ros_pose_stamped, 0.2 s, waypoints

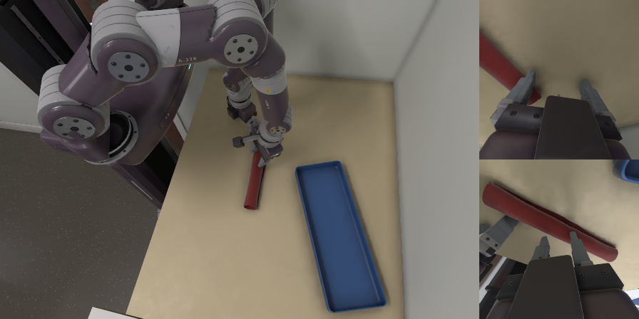R 335 -22 57, -26 1 -97, 63 -76 -18, 43. L 254 115 18, 0 0 -100, -77 63 0, 90. Base. Camera 450 -421 826, -20 43 -88, 97 23 -11
right_pose: {position: {x: 0.3350, y: -0.0223, z: 0.0567}, orientation: {x: -0.930, y: -0.344, z: 0.120, w: 0.052}}
right_gripper: {position: 0.0428}
left_pose: {position: {x: 0.2545, y: 0.1151, z: 0.0177}, orientation: {x: -0.427, y: 0.904, z: 0.000, w: 0.001}}
left_gripper: {position: 0.0898}
base: {forward: 0.0000, left: 0.0000, turn_left: 0.000}

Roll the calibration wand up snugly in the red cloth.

right_pose: {position: {x: 0.3260, y: -0.0229, z: 0.0509}, orientation: {x: -0.930, y: -0.344, z: 0.122, w: 0.053}}
left_pose: {position: {x: 0.2548, y: 0.1153, z: 0.0172}, orientation: {x: -0.427, y: 0.904, z: 0.000, w: 0.001}}
